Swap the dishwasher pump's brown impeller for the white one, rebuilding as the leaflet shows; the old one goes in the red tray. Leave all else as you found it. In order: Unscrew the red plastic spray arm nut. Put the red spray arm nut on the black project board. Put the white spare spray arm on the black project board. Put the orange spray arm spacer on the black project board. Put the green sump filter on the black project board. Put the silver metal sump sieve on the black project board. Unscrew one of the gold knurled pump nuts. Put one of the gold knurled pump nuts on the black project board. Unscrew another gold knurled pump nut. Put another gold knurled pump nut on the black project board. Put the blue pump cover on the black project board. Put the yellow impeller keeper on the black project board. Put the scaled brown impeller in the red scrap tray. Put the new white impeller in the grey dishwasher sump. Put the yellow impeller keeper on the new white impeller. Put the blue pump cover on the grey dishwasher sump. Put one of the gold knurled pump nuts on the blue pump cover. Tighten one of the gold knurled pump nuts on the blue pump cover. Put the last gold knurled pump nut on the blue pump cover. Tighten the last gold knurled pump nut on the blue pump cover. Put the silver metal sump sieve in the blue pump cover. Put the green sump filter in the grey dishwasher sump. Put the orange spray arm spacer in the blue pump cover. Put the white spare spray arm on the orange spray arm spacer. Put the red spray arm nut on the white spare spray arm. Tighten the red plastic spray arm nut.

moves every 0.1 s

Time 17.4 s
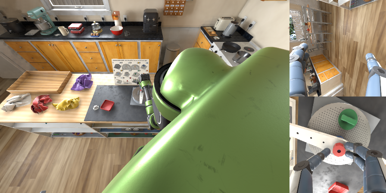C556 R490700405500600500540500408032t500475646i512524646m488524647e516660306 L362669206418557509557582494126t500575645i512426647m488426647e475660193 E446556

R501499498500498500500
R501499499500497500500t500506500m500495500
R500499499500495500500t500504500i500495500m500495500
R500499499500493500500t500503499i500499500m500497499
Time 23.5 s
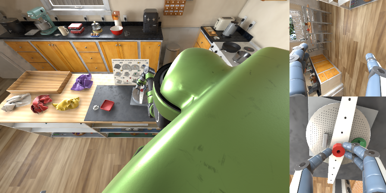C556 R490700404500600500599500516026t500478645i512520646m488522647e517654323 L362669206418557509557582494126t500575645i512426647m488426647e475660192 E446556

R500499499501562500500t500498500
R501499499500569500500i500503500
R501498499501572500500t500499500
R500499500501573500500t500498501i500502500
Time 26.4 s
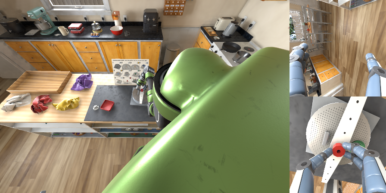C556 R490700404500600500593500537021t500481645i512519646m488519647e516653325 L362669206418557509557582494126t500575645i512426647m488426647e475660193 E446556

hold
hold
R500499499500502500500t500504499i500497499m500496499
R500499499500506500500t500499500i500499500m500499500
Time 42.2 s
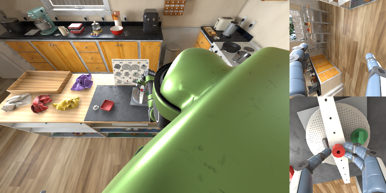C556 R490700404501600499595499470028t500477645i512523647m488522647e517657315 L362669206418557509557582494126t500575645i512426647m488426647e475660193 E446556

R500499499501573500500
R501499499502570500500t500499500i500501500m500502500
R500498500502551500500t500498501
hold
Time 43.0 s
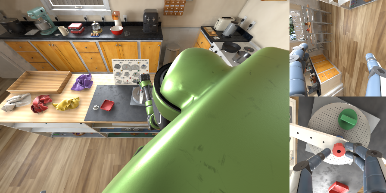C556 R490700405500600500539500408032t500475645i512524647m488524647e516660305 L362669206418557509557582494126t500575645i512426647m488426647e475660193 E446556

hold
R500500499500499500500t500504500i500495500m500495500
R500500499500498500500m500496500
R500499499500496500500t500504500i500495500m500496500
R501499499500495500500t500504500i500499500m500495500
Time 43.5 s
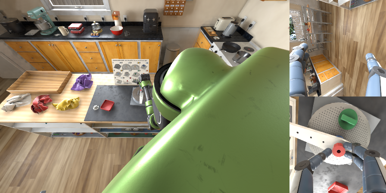C556 R490700405500600500541500409025t500478645i512521647m488521646e516660306 L362669206418557509557582494126t500575645i512426647m488426647e475660193 E446556

R501499499500493500500t500504500
R500499499500491500500t500501500i500497499m500499500
R500499499500483500500t500503498i500494498m500497498
R500499499500473500500t500507497i500492498m500495498
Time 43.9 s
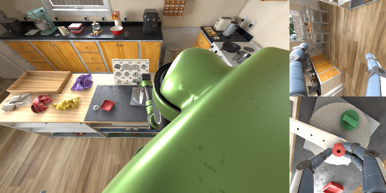C556 R490700405500600500548500412022t500480645i512520647m488519647e516660306 L362669206418557509557582494126t500575645i512426647m488426647e475660193 E446556

R500499499500457500500t500505498i500494498m500496498
R500499499500443500500t500505499m500496499
R500499498500432500500
R500499499500428501500t500507498i500494498m500495499
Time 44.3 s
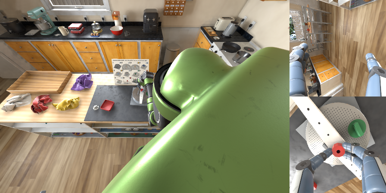C556 R490700404501600500589499454021t500481645i512519646m488518646e517658312 L362669206418557509557582494126t500575645i512426647m488426647e475660193 E446556

R500499498500426501500t500508497i500493498
R500499498499430501500m500494498
R500498499499449501500
R500498499499471501500
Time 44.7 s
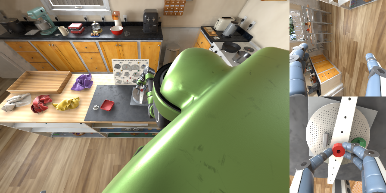C556 R490700404501600501596499529020t500481644i512519646m488518646e516654323 L362669206418557509557582494126t500575645i512426647m488426647e475660193 E446556

hold
hold
hold
hold
R500499499500503500500t500504499i500496499m500497499
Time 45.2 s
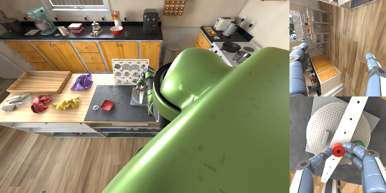C556 R490700404500600500592500538020t500481644i512519646m488518646e516653325 L362669206418557509557582494126t500575645i512426647m488426647e475660193 E446556

R500499499500507500500t500499500i500499500m500499500
R500499500500519500500t500498500i500502500m500501500
R500499500500532500500t500497500i500503500m500503500
R500499499500549500500t500497500i500504500m500504500
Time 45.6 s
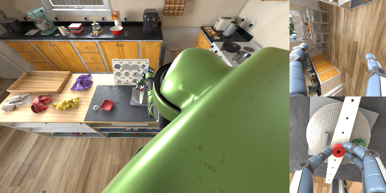C556 R490700404500600500598500522024t500479645i512520646m488521646e517654323 L362669206418557509557582494126t500575645i512426647m488426647e475660193 E446556

R501499499500562500500
R501499499500570500500i500502500
R501499499501572500500t500498500i500502500m500501500
R500499499501573500500t500498501m500501500
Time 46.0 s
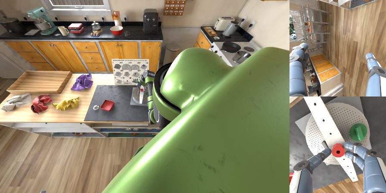C556 R491700404501600499587499451030t500477645i512524647m488523646e517658312 L362669206418557509557582494126t500575645i512426647m488426647e475660193 E446556

R500499500502570500500
R500498501502550500500
R500498501502528500500t500499500
hold
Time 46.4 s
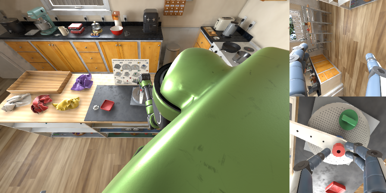C556 R491700405500600499542500409032t500475646i512524647m488524647e516660306 L362670206418557509557582494126t500575645i512426647m488426647e475660193 E446556

R500499499501503500500
hold
hold
R501499499500499500500t500505500i500495500m500495500
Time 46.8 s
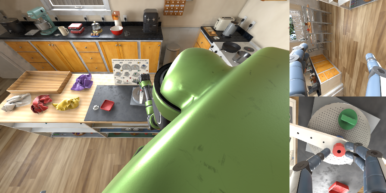C556 R490700405500600500539500408033t500474645i512525647m488524647e516660306 L362669206418557509557582494126t500575645i512426647m488426647e475660193 E446556

R501499499500498500500
R501499499500496500500t500505500i500495500m500495500
R500499499500495500500t500505500i500495500m500500499
R500499499500493500500t500501499i500498499m500498499
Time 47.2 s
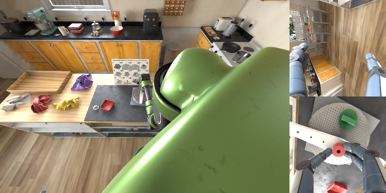C556 R491700405500600500543500409023t500480645i512520647m488521647e516660306 L362669206418557509557582494126t500575645i512426647m488426647e475660193 E446556

R500500499500491500500t500504499i500497499m500496499
R500499499500483500500t500505498i500495498m500494499
R500499499500473500500
R500499498500457500500t500506498i500495498
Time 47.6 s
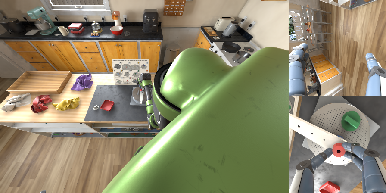C556 R490700405500600500553500415021t500481645i512519646m488520646e516660307 L362669206418557509557582494126t500575645i512426647m488426647e475660193 E446556

R500499498500443500500m500494499
R500499498500433501500i500495499
R500499498500428501500
R500499498500426501500t500507498i500494499m500494498
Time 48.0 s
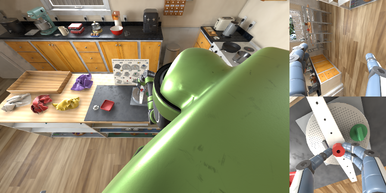C556 R490700404501600500596499473021t500481645i512518646m488519647e517657315 L362669206418557509557582494126t500575645i512426647m488426647e475660193 E446556

R500499498500430501500t500508497i500494498
R500499499500449501500t500509497m500493498
R500499499499472501500
Rt500507498m500494498
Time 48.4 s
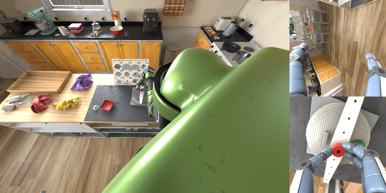C556 R490700404500600501594500533020t500481645i512518646m488519646e516653324 L362669206418557509557582494126t500575645i512426647m488426647e475660193 E446556

Rm500493498
Rt500508497i500494498
Rt500505499i500496499m500495499
R500499499500501500500t500503499i500498499m500498499
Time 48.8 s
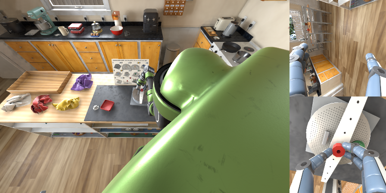C556 R490700404500600500593500538021t500481645i512518646m488519647e516653325 L362669206418557509557582494126t500575645i512426647m488426647e475660193 E446556

R500499499500503500500t500500501i500499500m500499500
R500499499501511500500t500499500i500501500m500501500
R500499499501524500500t500497500i500503500m500502500
R500499499500541500500t500496500i500504500m500504500
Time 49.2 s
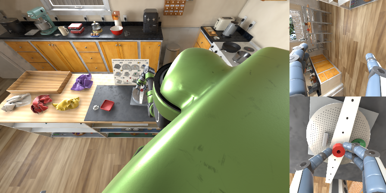C556 R490700404500600500597500522025t500479645i512521646m488522647e516654323 L362669206418557509557582494126t500575645i512426647m488426647e475660193 E446556

R501499500500556500500t500497500
R501499500500566500500
R501499500501571500500t500499500i500502500
R500499499502573500500t500499500
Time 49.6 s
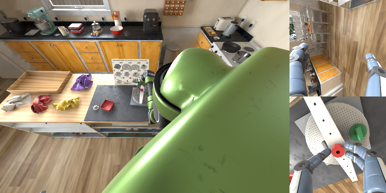C556 R491700404501600498587498451030t500476645i512524647m488524647e517658314 L362669206418557509557582494126t500575645i512426647m488426647e475660193 E446556

R500498500502574500500t500498500
R500498500502561501500
R500498501503539501500
R500499500502518500500
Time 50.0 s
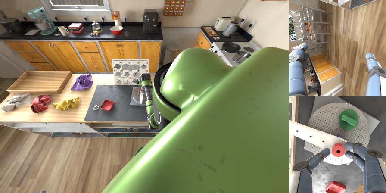C556 R491700405499600500542500409033t500474645i512524647m488524647e516660306 L362670206418557509557582494126t500575645i512426647m488426647e475660193 E446556

R500499500
hold
hold
R500499499500499500500t500504500i500496500m500495500
R500499498500498500500t500505500i500495500
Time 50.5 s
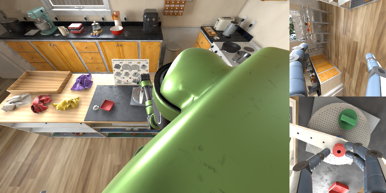C556 R490700405500600500539500408031t500475645i512524647m488523647e516660306 L362669206418557509557582494126t500575645i512426647m488426647e475660193 E446556

R501499498500496500500i500495500m500495500
R501499499500495500500t500505500i500495500m500499500
R501499499500493500500t500501500i500499500m500498500
R500499500500491500500t500503499i500498499m500496499
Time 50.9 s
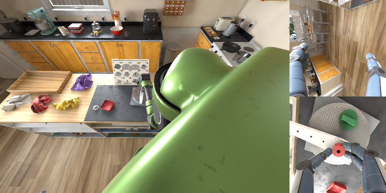C556 R491700405500600500543500410023t500480646i512519647m488520647e516660306 L362669206418557509557582494126t500575645i512426647m488426647e475660193 E446556

R500499499500483500500t500507497i500495498m500492497
R500499499500473500500t500509497i500493498m500492497
R500499499500457500500t500508497
R500499498500443500500i500493498m500492498
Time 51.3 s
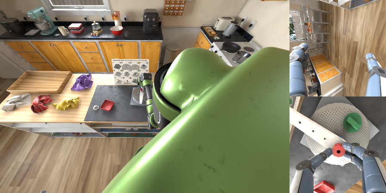C556 R490700405500600500561499421021t500481645i512518646m488519647e517659308 L362669206418557509557582494126t500575645i512426647m488426647e475660193 E446556

R500499498500432501500t500508497
R500499498500428501500
R500499498500426501500
R500499498500430501500
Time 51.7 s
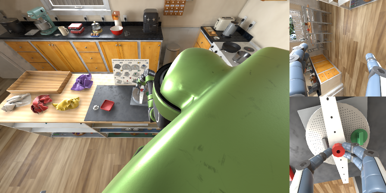C556 R490700404501600500600499494020t500480645i512518646m488519647e517656318 L362669206418557509557582494126t500575645i512426647m488426647e475660193 E446556

R500498498500449502500
R500498499499472501500
hold
hold
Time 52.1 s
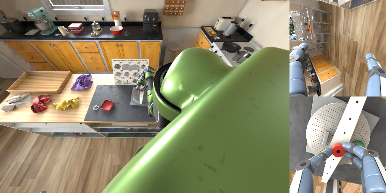C556 R490700404500600500593500537020t500481645i512518646m488519647e516653325 L362669206418557509557582494126t500575645i512426647m488426647e475660192 E446556

hold
hold
R500499499500502500500t500504499i500497499m500496499
R500499499500506500500t500499500i500499500m500499500
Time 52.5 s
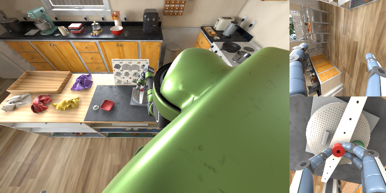C556 R490700404500600500593500537021t500480645i512518646m488519647e516653325 L362669206418557509557582494126t500575645i512426647m488426647e475660193 E446556

R500499499500518500500t500498500i500502500m500501500
R500499499501532500500t500497500i500503500m500503500
R500499499501549500500t500497500i500504500m500504500
R500499499501562500500t500498500
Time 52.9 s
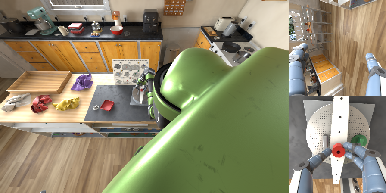C556 R490700404501600500600499499028t500477645i512522646m488523647e517655320 L362669206418557509557582494126t500575645i512426647m488426647e475660192 E446556

R501499499501569501500i500503500m500503500
R501499499501572501500t500499500
R500499500501573501500t500498500i500502500
R500498500501570500500
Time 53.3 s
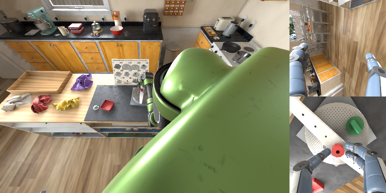C556 R491700404500600498568499427032t500475645i512524646m488525647e517659310 L362669206418557509557582494126t500575645i512426647m488426647e475660193 E446556

R500498501502550500500
R500498501502528500500
hold
hold
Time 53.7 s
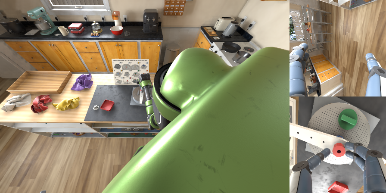C556 R491700405500600500540500408033t500475645i512524646m488525647e516660306 L362670206418557509557582494126t500575645i512426647m488426647e475660193 E446556

hold
hold
R500499498500499500500t500503500i500495500m500494499
R500499498500498500500
R500499499500496500500t500503501i500495500m500494500
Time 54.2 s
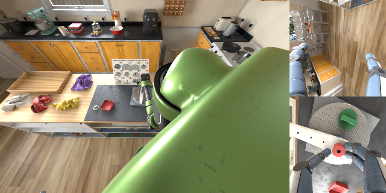C556 R490700405500600500540500408029t500476645i512522647m488522647e516660306 L362669206418557509557582494126t500575645i512426647m488426647e475660193 E446556

R501499499500495500500t500503501i500495500m500495500
R501499499500493500500t500504500m500501500
R500499499500491500500t500503500i500499500m500499500
R500500500501483500500t500503499i500497499m500496499
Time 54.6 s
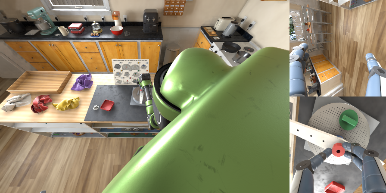C556 R490700405500600500547500411023t500479646i512519647m488520647e516660306 L362669206418557509557582494126t500575645i512426647m488426647e475660193 E446556

R500500499500474500500t500506498i500494498m500493498
R500500499500457500500t500505498i500494498m500495498
R500499498500443500500t500505498i500494498m500494498
R500499498500432501500t500506498
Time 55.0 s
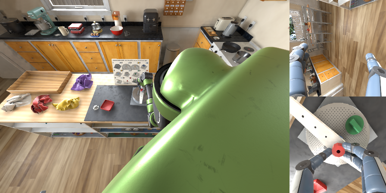C556 R490700405501600500572499431022t500480645i512519647m488518646e517659310 L362669206418557509557582494126t500575645i512426647m488426647e475660193 E446556

R500499499500428501500t500508498i500494498
R500499499500426501500t500509497i500493497m500494498
R500499498500430501500i500493498
R500498498500449501500
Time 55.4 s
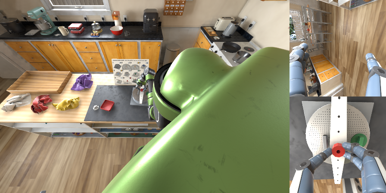C556 R490700404501600501599499514021t500480645i512518646m488518646e517655321 L362669206418557509557582494126t500575645i512426647m488426647e475660193 E446556

R500498499499472501500m500493498
hold
hold
hold
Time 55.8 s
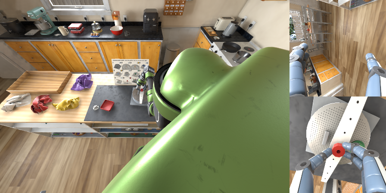C556 R490700404500600500593500538021t500480645i512519646m488518646e516653325 L362669206418557509557582494126t500575645i512426647m488426647e475660193 E446556

hold
R500499499500502500500t500504499i500496499m500496499
R500499499501506500500t500499500i500499500m500499500
R500499499501518500500t500498500i500502500m500501500
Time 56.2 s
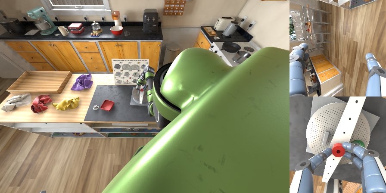C556 R490700404500600500594500534023t500479645i512519647m488519647e516653325 L362669206418557509557582494126t500575645i512426647m488426647e475660193 E446556

R500499499500532500500t500497500i500503500m500503500
R500499499500549500500t500497500i500504500m500504500
R500499500500561500500t500498500
R501499499501569500500i500503500
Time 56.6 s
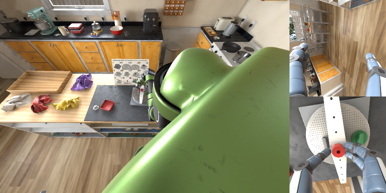C556 R490700404501600499598499480030t500476645i512523647m488523647e517656318 L362669206418557509557582494126t500575645i512426647m488426647e475660193 E446556

R501499499501572500500t500499500m500501500
R501499499501573500500m500501500
R500498500502570500500t500499500
R500498501502551500500
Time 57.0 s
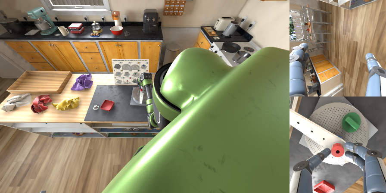C556 R491700405500600498553498415032t500475645i512524647m488524647e516659308 L362669206418557509557582494126t500575645i512426647m488426647e475660193 E446556

R499498501503528500500
R500499500
hold
hold
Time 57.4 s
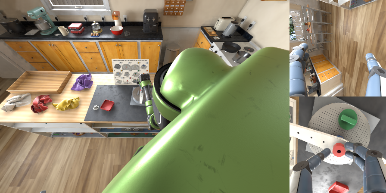C556 R490700405500600500540500408032t500475645i512524647m488524647e516660306 L362669206418557509557582494126t500575645i512426647m488426647e475660193 E446556

R501499499500500500500
Rt500504500i500495500m500494500
R501499499500499500500
R500499499500497500500t500504500i500495500m500494500
R500499499500495500500t500504501i500495500m500499500
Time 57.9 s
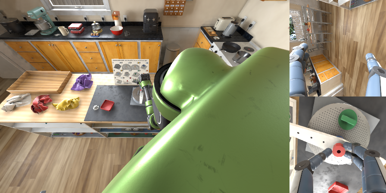C556 R491700405500600500540500409024t500478645i512520647m488520647e516660306 L362669206418557509557582494126t500575645i512426647m488426647e475660193 E446556

R500499499500490500500t500504501i500499500
R500500499500482500500t500502499i500497499m500496499
R500500499500468500500t500506497i500493497m500492497
R500500498500451500500t500510495i500489496m500489496
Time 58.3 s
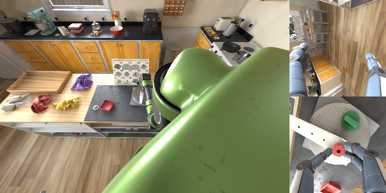C556 R490700405501600500556500417022t500480645i512520647m488518647e516660307 L362669206418557509557582494126t500575645i512426647m488426647e475660193 E446556

R501499499500438500500t500510496m500491497
R500499499500430501500t500511496
R500498499500427501500
R500498499500426501500
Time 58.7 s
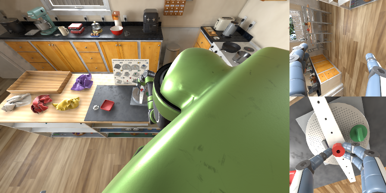C556 R490700404501600500594499466020t500481645i512519646m488517646e517657315 L362669206418557509557582494126t500575645i512426647m488426647e475660193 E446556

R500498499499438501500i500490497
R500497499499460501500
R500496499499481501500
hold
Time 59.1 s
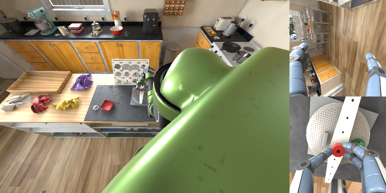C556 R490700404500600500595500530020t500481645i512519646m488517646e516654323 L362669206418557509557582494126t500575645i512426647m488426647e475660193 E446556

hold
hold
Rt500507498i500493498m500495499
hold
R500498499t500506498
